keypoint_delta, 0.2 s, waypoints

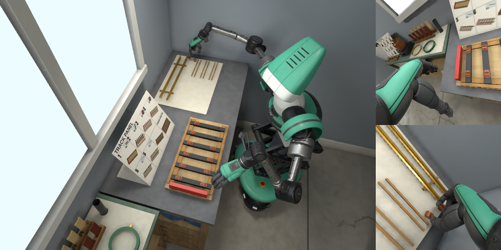R 53 1155 1538, 10 99 2, -99 10 1, 16, tips 15 25 124, 15 69 125, 6 44 74, -10 40 66, -21 39 59. L 165 1020 482, -1 100 1, 95 1 30, 96, tips 15 12 123, 21 -106 124, 4 -106 125, -13 -107 122, -28 -104 102. Base. Camera 2046, 0 80 60, 100 0 0

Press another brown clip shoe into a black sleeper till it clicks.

R497515517505498501496499503t500500500i500500500m500500500r500500500l500500500 L500500500 B500500500
